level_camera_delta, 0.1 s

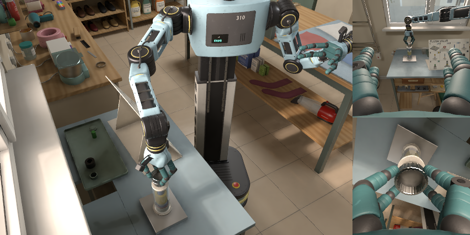R -82 802 648, 0 100 0, -81 0 59, 37, tips 18 -27 131, 19 26 130, -19 26 130, -19 -26 130. L 491 566 976, -88 7 -46, -46 2 89, 112, tips 19 66 131, 19 -66 131, -19 -66 131, -19 66 131. Base. Camera 1015, -2 65 76, 100 3 0

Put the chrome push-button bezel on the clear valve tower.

R500502499500572500485t500506499i501490498m501491498r501508498 L500500500500500500500 B500500500
